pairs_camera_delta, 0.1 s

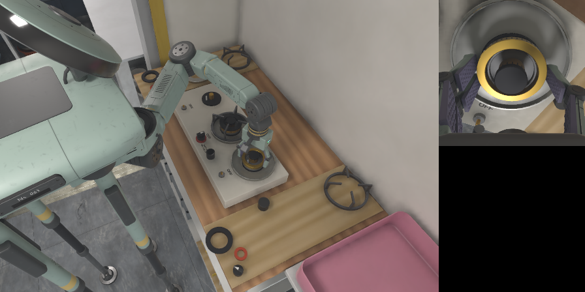R 121 38 1064, 1 61 79, 81 46 -37, 82. Base. Camera 1763, -1 -61 -79

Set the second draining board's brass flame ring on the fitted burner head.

grip=+13 | base forward=+0 left=+0 turn_left=+0.0
